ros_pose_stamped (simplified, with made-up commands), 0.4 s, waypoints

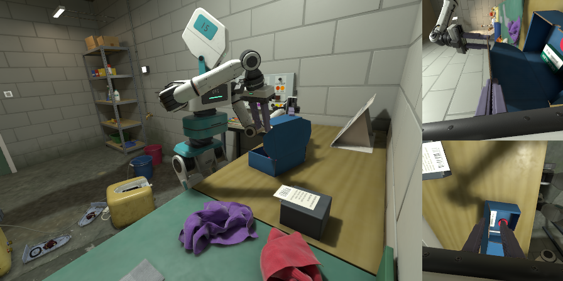R 543 -119 233, 1 31 -95, -99 12 2, 36. L 534 134 230, 48 -88 -5, -9 1 -100, 2. Base. Camera 959 -747 437, -72 61 -32, 66 75 -6
right_pose: {position: {x: 0.5427, y: -0.1191, z: 0.2332}, orientation: {x: -0.654, y: 0.740, z: 0.113, w: 0.109}}
right_gripper: {position: 0.0356}
left_pose: {position: {x: 0.5342, y: 0.1336, z: 0.2304}, orientation: {x: -0.206, y: 0.696, z: -0.672, w: 0.145}}
left_gripper: {position: 0.0020}
base: {forward: 0.0000, left: 0.0000, turn_left: 0.000}

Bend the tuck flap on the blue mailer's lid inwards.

right_pose: {position: {x: 0.5430, y: -0.1189, z: 0.2333}, orientation: {x: -0.658, y: 0.737, z: 0.114, w: 0.109}}
left_pose: {position: {x: 0.5366, y: 0.1329, z: 0.2420}, orientation: {x: -0.298, y: 0.721, z: -0.624, w: 0.046}}
left_gripper: {position: 0.0005}
base: {forward: 0.0005, left: 0.0000, turn_left: 0.000}
